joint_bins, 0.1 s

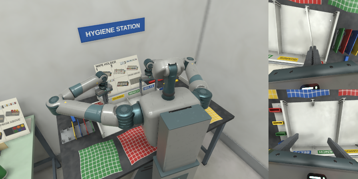R joints 91 26 -83 114 -86 96 -92, 518 -64 147, 0 0 -100, 0 100 0, 128. L joints 91 64 -82 130 -85 97 -87, 455 321 146, 1 0 -100, -46 89 0, 3. Torso joints 667. Base. Camera -514 333 982, 78 -20 -60, -28 -96 -4

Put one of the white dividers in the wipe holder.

127 128 128 128 127 128 128 255 127 122 127 133 127 127 127 0 130 128 128 128
